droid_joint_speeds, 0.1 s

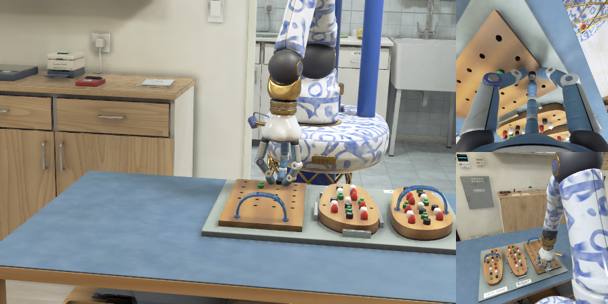R joints -2 26 -14 129 13 26 -134, 406 -61 839, 1 0 -100, -38 93 -1, 21, tips 0 -18 147, 16 9 146, -16 9 147. Torso joints 516. Base. Camera 1938 19 1269, -96 -13 -24, -14 99 3

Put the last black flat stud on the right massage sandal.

[0.00, 0.00, 0.00, 0.00, 0.00, 0.00, 0.00, 0.89, 0.000, 0.049, -0.002, -0.043, -0.020, -0.003, 0.041, -0.020, -0.003, 0.000, 0.000, 0.000, 0.00]
